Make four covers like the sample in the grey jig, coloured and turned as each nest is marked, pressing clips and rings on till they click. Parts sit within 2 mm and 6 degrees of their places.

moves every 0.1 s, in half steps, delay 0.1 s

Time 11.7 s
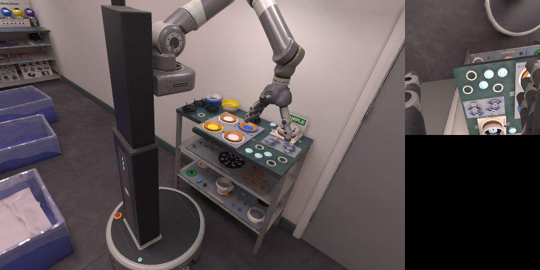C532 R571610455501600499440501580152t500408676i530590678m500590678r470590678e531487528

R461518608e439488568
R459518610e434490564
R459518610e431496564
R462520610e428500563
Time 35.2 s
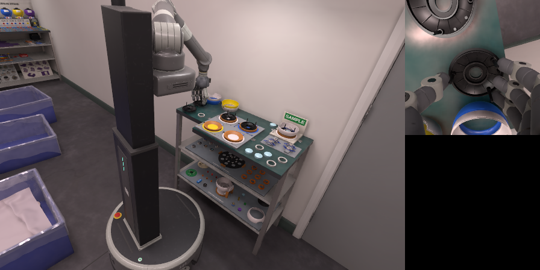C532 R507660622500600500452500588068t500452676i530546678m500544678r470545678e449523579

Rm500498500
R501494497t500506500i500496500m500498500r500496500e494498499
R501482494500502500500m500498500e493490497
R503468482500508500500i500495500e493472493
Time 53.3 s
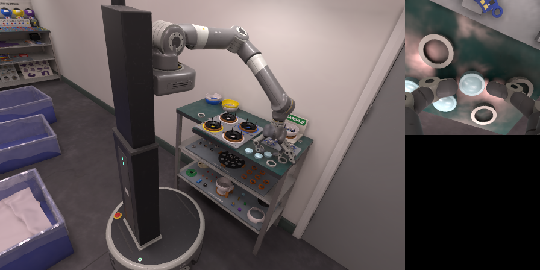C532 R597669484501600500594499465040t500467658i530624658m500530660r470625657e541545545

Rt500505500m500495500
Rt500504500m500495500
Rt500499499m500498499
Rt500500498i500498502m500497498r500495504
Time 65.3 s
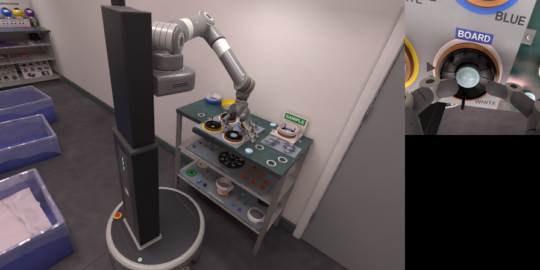C532 R557659515501600500584499446039t500467658i530619662m500530660r470618662e500535575

R555492410498440501500i500502498r500503497
R555508410500440500500i500503497
R548520419500446500500
R533520442498460501500i500504496e556524458
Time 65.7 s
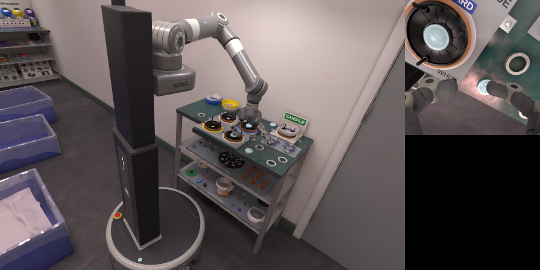C532 R568657497500600500599500485040t500467658i530622660m500530660r470624658e520534565

R520516467500476500500e530522477
R509508488499490498500e511512491
R502502496e500504500
hold
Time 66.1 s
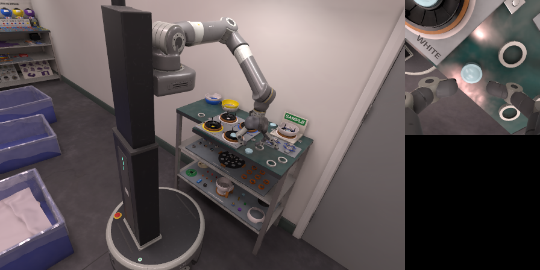C532 R573660488499600500600501507040t500467658i530622660m500530660r470624657e528538558

hold
R498516501
R498532501
R498534501
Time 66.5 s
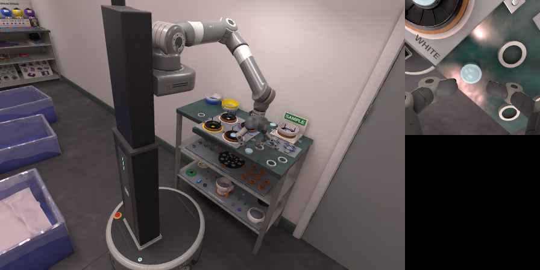C532 R573662488500600500600500506040t500467658i530622660m500530660r470624657e528539559

R498528501
R497520499
R498512501
R500506500
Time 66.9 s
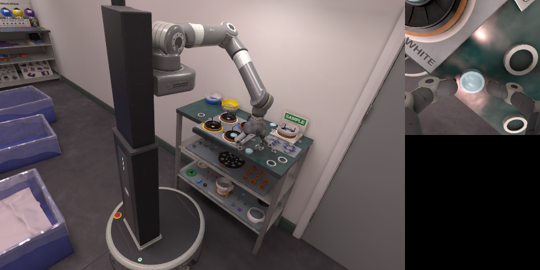C532 R572668488500600500600500506040t500467658i530622660m500530660r470624657e529544558

hold
R500500500
hold
Rt500505500i500503497m500496500
Rt500506500m500495500
Rm500495500
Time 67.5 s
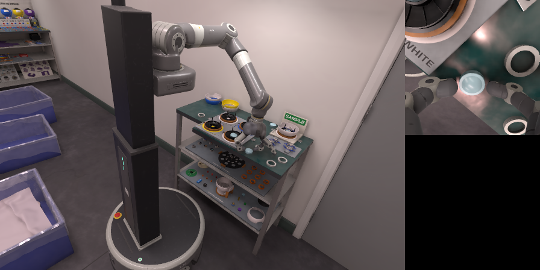C532 R572669488500600500600500506038t500468658i530622660m500530660r470624657e529544558

Rt500504500m500495500
Rt500499500i500503497m500498499r500500501
Rt500500499i500500499m500497498r500497503
R500500500t500502498i500499501m500496498r500494505
R499490503t500502499i500499501m500497499r500493506
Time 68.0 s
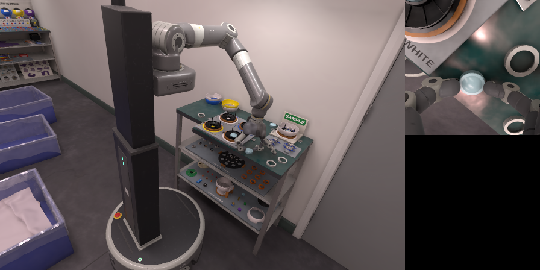C532 R572669489500600500600500506032t500470658i530619662m500526660r470624657e529544558

R499478506502496499500r500492506
R495468519502484499500i500499500r500492506e482474516
R491458536500472500500i500499501
R486454558500458500500
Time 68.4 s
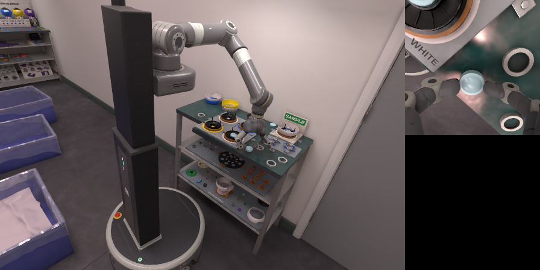C532 R572663492500600500599500515032t500470658i530617664m500525660r470614666e525538561

R482452574500446500500i500497502r500498501
R479456593498432501500i500499501r500498501
R476464606498422501500e418450539
R473476613501418502500e417462537
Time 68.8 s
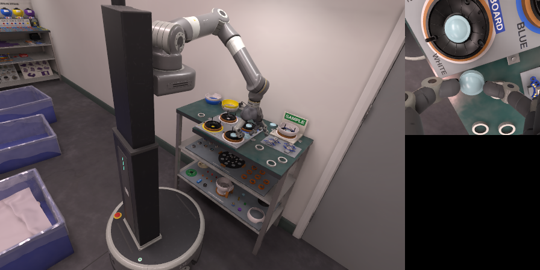C532 R568654507501600500586499551032t500470658i530613667m500525660r470611667e514528567

R473488613501416502500
R475500612500416500500
R476508613500416500500
R474512615501416502500e444490516
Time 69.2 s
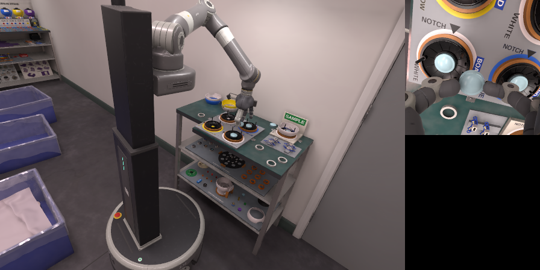C532 R563651532500600500538500593032t500470658i530616664m500525660r470610668e497521574

R474516615501418502500e452498513
R474518607500422500500e455500511
R478518598502428499500e468504508
R482518581503440501500
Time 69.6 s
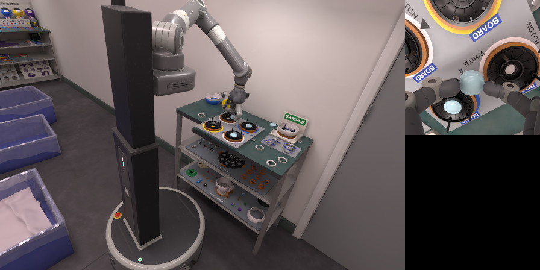C532 R557654557500600500475500597032t500470658i530617664m500525660r470610668e486520577

R485514563501454502500
R490510541500468500500
R494506525502482499500
R496504512502492499500
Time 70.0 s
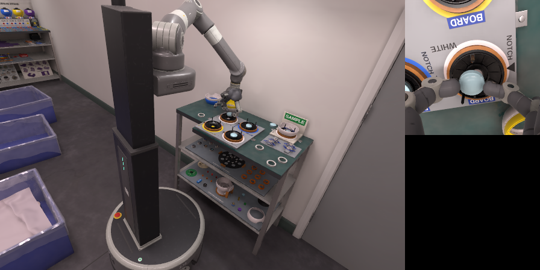C532 R553658571499600500441500581032t500470658i530617664m500525660r470610668e482521578

hold
hold
hold
R501508497
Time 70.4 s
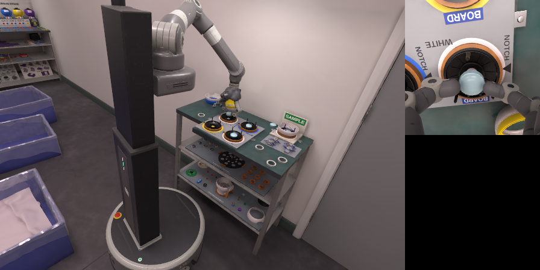C532 R553658573500600500438500578032t500470658i530617664m500525660r470610668e482521578

R501518497
R499522498e500522504
R500520500
R500516500
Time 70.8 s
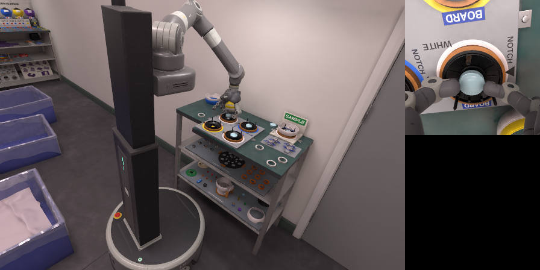C532 R553662572500600500438500578032t500470658i530617664m500525660r470610668e483523579

R500510500
hold
hold
hold
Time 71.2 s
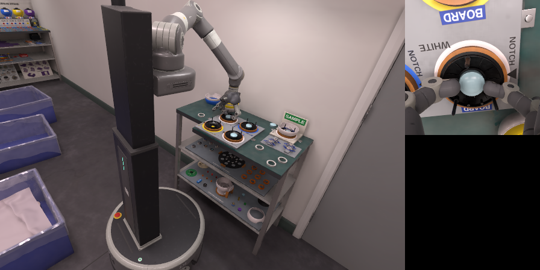C532 R553664573500600500438500578032t500470658i530617664m500526660r470610668e483525579

Rt500501499m500499500
Rt500500499m500499500
Rt500498500m500502500
R500496500t500497501m500503500
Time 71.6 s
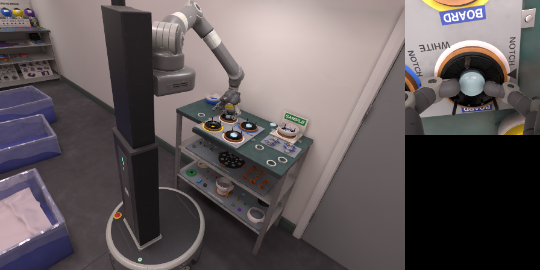C532 R553664573500600500438500578032t500470657i530617664m500526660r470610668e483525579

R497488499t500495501m500505500
R491478501t500494500i500504497m500507500r500506496
R473464505500502500500i500506495m500506500r500510493
R450456510498504501500r500511492
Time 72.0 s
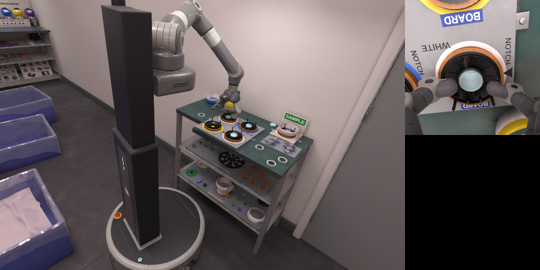C532 R551660573500600500438500579043t500466658i530618663m500532660r470613666e482523579

R423466517498506501500i500505495r500508493e425466499
R402484520500508500500r500505496e410476499
R392504522500510500500i500503497r500503497e407488498
R389516521498510501500i500503497e411496496
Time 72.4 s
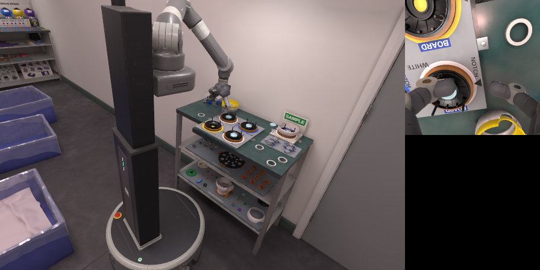C532 R533654577500600501443499582047t500464658i530620661m500534660r470624658e467515578

R399524520498508501500i500503497e420506495
R414528517500508500500i500503497r500501499
R442522510i500503497
R466514507500502500500i500503497
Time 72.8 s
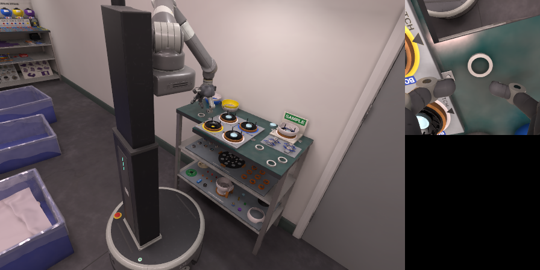C532 R512660581500600500448500586047t500464658i530618663m500534660r470624657e449516577

R486508504i500503497
hold
Ri500505496
R500498500
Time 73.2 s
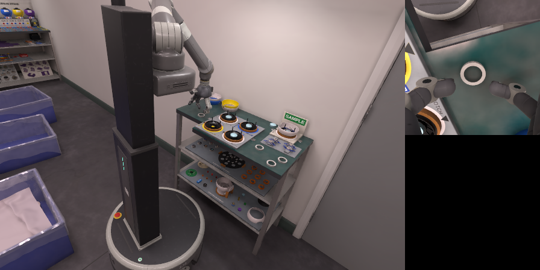C532 R509661581500600500449500586047t500464658i530616664m500534660r470624657e445517577

hold
Ri500505496
R500508500i500505496
R498524501
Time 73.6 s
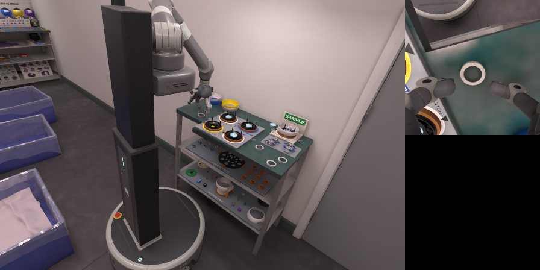C532 R509661581500600500449500586047t500464658i530622660m500534660r470624657e445517577

R499534503
R498534501500502500500i500502498
R498526501e499526506
R500516500
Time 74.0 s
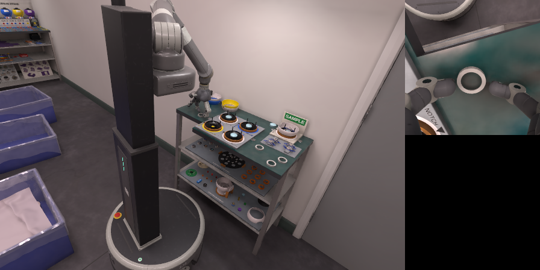C532 R509668582500600500449500586047t500464658i530623659m500534660r470624657e447522578

R500508500
hold
hold
hold
Rt500504500i500502498m500495500
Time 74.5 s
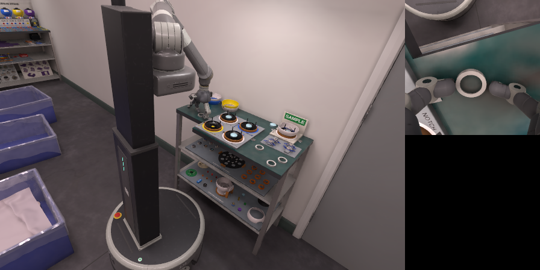C532 R509670582500600500449500586047t500464658i530623659m500534660r470624657e446524579

hold
Rm500495500
Rt500506500m500495500
Rm500495500
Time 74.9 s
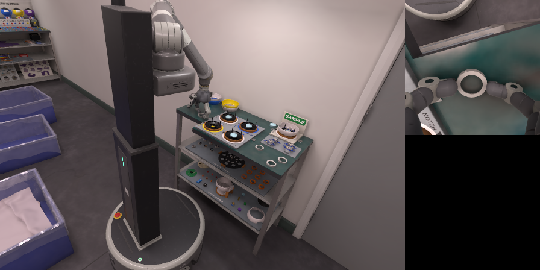C532 R509670582500600500449500586039t500467658i530622660m500530660r470624657e446524579

Rt500501500i500502498m500498499r500499501
Rt500501499i500499501m500497498r500496504
Ri500498502r500495505
R502494499i500497502r500493506
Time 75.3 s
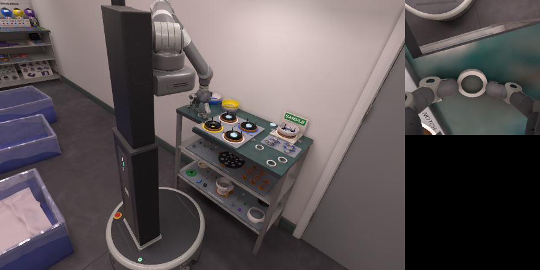C532 R509670582500600500449500586038t500468658i530621661m500529660r470623659e446524579

R503484498i500497502r500493505
R518472496501498502500
R540462492501496502500t500502499i500495504r500495503
R565458488500494500500i500494504r500496503
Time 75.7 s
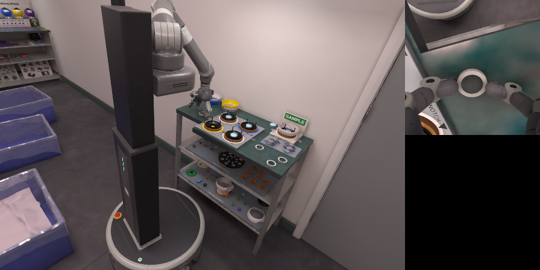C532 R512665581500600500448500586038t500468658i530617663m500529660r470615665e448521578

R588458483500490500500e558480502
R606462477500490500500e575490503
R612470476500490500500e587494500
R608484478500490500500e589504499
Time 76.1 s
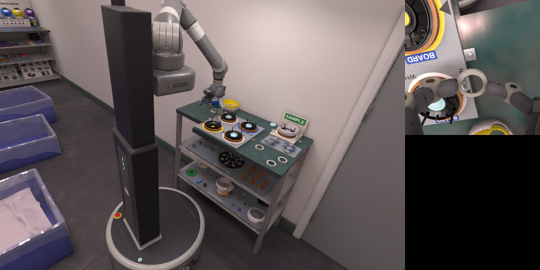C532 R535656576500600500442500581038t500468658i530611667m500529660r470611667e466516579

R596500481500490500500e582516499
R573510485e561522500
R546514491499496498500
R523510495
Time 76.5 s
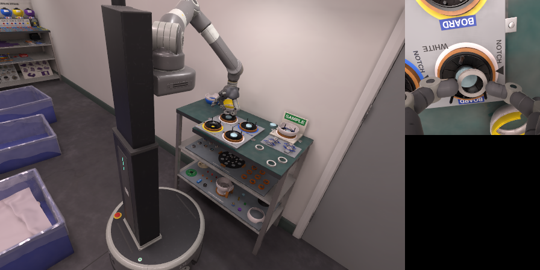C532 R551657573499600500438499578038t500468658i530611667m500529660r470611667e479519578

R508504498
hold
hold
hold
R499510498
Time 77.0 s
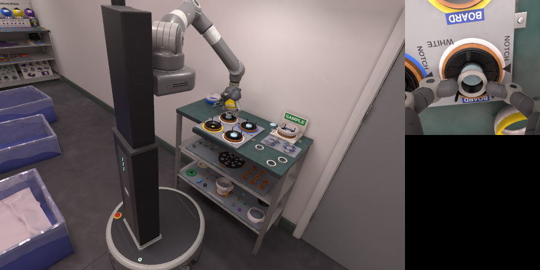C532 R553658573500600500437500578038t500468658i530611667m500529660r470611667e481521578

R499520498
R500524500
R500520500
R500514500
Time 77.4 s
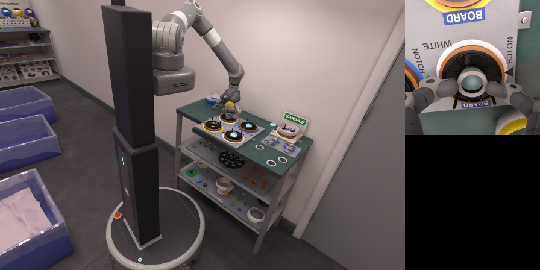C532 R553662572500600500437500578038t500468658i530611667m500529660r470611667e482524579

R500510500
hold
hold
hold
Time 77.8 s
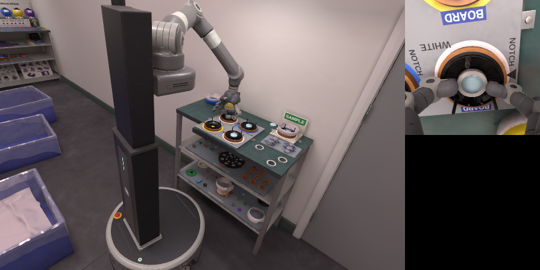C532 R553663573500600500437500578038t500468658i530611667m500529660r470611667e483525579

Ri500499500m500498500r500499500
Rt500501500i500499500m500499500r500499500
Rt500499500i500501500m500501500r500501500
R500496500500502500500t500497500i500501500m500502500r500501500
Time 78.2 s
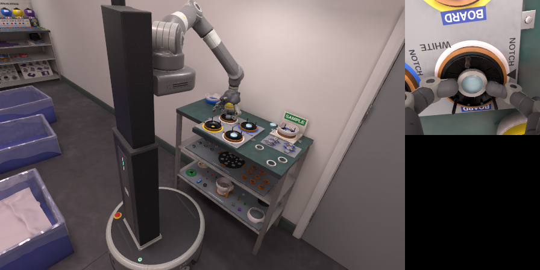C532 R553663573500600500437500578038t500468658i530610667m500529660r470610668e483525579

R502482496t500496500m500504500
R505470490500504500500t500496500i500505496m500505500r500505496
R517464471500518500500i500509493r500509493e506480494
R534466449500536500500i500510492r500510492e521488492
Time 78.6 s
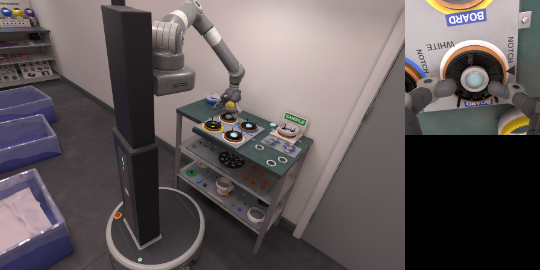C532 R553659571500600500440500580045t500464658i530614665m500533660r470614666e483522578

R550474425501552502500i500508494r500508494e539494490
R558482408501562502500i500505496r500505496e554504488
R562490398500566500500e562512486
R562494398500568500500i500501499r500501499e568520481
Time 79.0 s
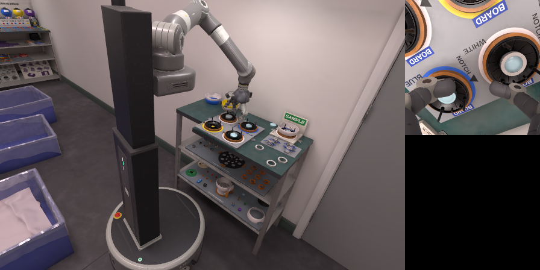C532 R565654553500600501478499597047t500464658i530624658m500535660r470624658e491521576

R563498400500570500500e574528478
R563504400500570500500e573530474
R564506397499568498500e574532468
R562508398500568500500e573542467
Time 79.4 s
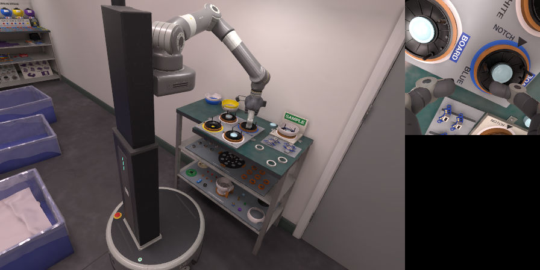C532 R579654531500600501531499595048t500464658i530624657m500535660r470624657e507526571

R563510400500568500500
R562514398499568498500
R563514400499568498500e570544450
R563514400500568500500e567546445
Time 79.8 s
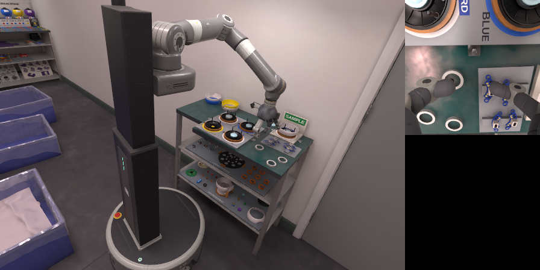C532 R593656508500600500575500566048t500464658i530624657m500535660r470624657e524535562

R562514398500568500500
R561514401499568498500
R560512407499564498500e552544435
R550512417501556497500e544542438
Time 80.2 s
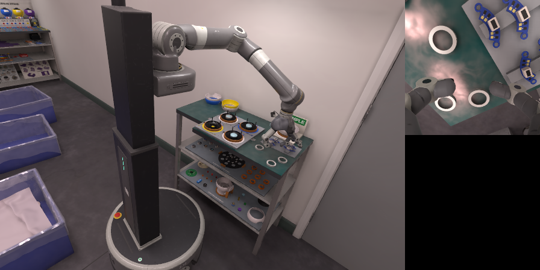C532 R607659486499600500598501519048t500464658i530624657m500535660r470624657e539545547

R538508439501540497500
R523504465499524498500
R510500487499512498500
hold
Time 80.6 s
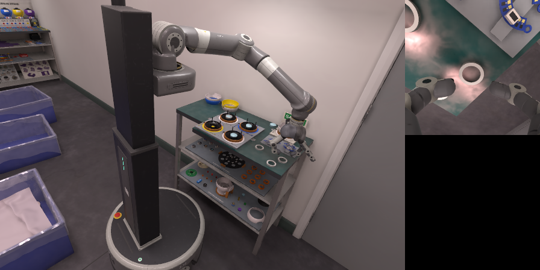C532 R614661474499600500600501491048t500464658i530624657m500535660r470624657e547552536

hold
R500500500
R500504500
R498518501
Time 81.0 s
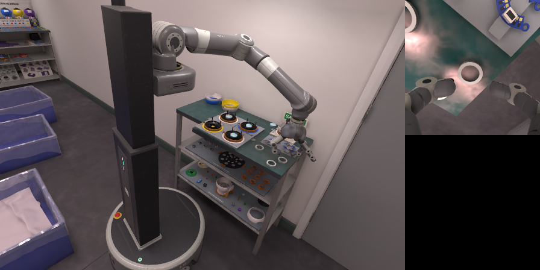C532 R614661475500600500600500491048t500464658i530624657m500535660r470624657e547552536

R497532502
R497534502
R498530501
R500520500e497518499
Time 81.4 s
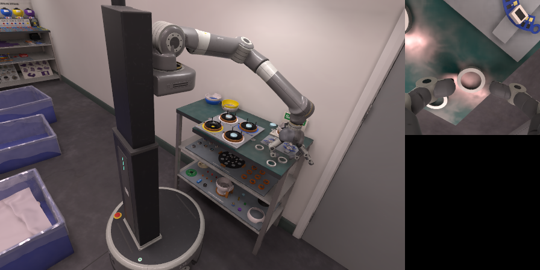C532 R614667475500600500600500491048t500464658i530624657m500535660r470624657e547555535

R500512500e499514498
Re498506501
hold
R500500500
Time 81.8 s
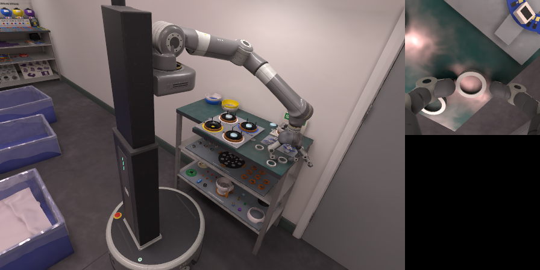C532 R613670475500600500600500491048t500464658i530624657m500535660r470624657e547558534

hold
Rt500503500m500496500
Rt500504500m500495500
Rm500495500
Rt500505500m500495500
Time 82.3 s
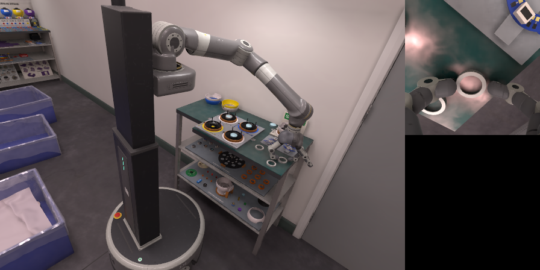C532 R614670475500600500600500491042t500466658i530624657m500531660r470624657e547558534

Rt500506500m500495500
Rt500501500m500499500
Rt500501499i500497503m500497499r500497503
Ri500493506r500494505
R500500500t500502499m500496499r500494505
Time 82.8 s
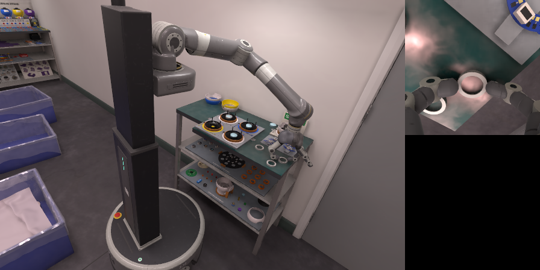C532 R613670475500600500600500491038t500468658i530624657m500529660r470624658e547558535

R497490502m500497499r500495504
R493482504500502500500i500495504r500495504
R481474514500504500500
R465470526500508500500t500503499i500496503r500496503
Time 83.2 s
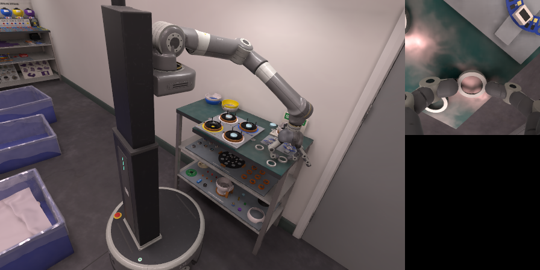C532 R613668475500600500600500490037t500468658i530617664m500528660r470617663e547556536

R445470541500512500500e461472559
R428470554500516500500e450474568
R416470561501518502500e437466577
R407470567501520502500e426464578
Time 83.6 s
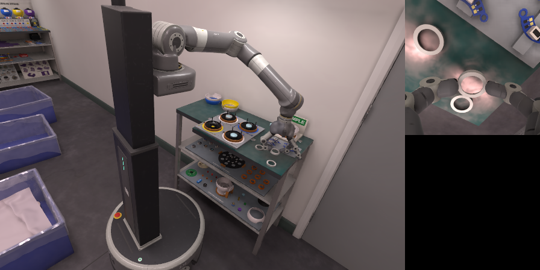C532 R599660486501600500598499480037t500468658i530613667m500529660r470613666e535548552

R404472569499522503500i500499501r500498501e420468575
R405474570499522503500e415472571
R405478570501520502500
R406484569501520502500i500502499r500499501
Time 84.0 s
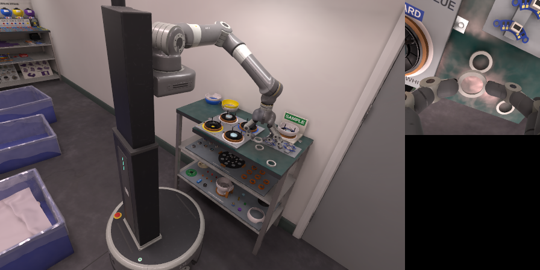C532 R578654501502600500593498464037t500468658i530612667m500529660r470611667e515541568

R412492563502520503500e409486547
R422500557500518504500i500504497e414492539
R440512544499512503500e432498528
R458522531501508502500e457512515
